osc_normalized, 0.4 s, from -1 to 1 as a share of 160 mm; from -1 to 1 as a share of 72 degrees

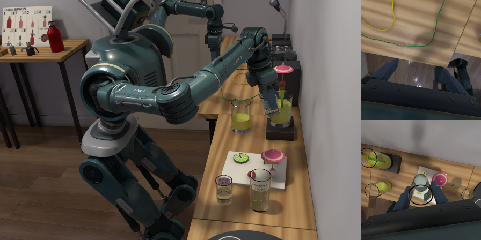R 523 -121 240, 23 12 -97, 43 -90 -1, 49. L 281 390 182, 0 0 -100, 0 -100 0, 110. Base. Camera 531 -1125 742, -24 84 -49, 97 23 -8

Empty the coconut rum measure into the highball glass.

[-0.205, 0.521, 0.081, 0.030, -0.067, 0.083, 0.29, 0.000, 0.000, 0.000, 0.000, 0.000, 0.000, -1.00, 0.000, 0.000, 0.000]
